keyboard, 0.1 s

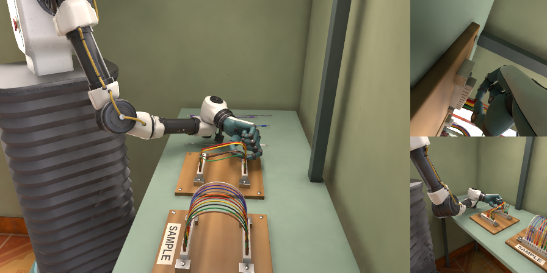R 108 466 818, -10 30 -95, 99 0 -10, 0, tips 17 37 106, 20 52 108, 7 45 63, -10 43 56, -22 42 51. Base. Camera 513, 0 44 90, 100 1 0

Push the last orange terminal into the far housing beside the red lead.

> thumb 1 1 -1 index 1 -1 -1
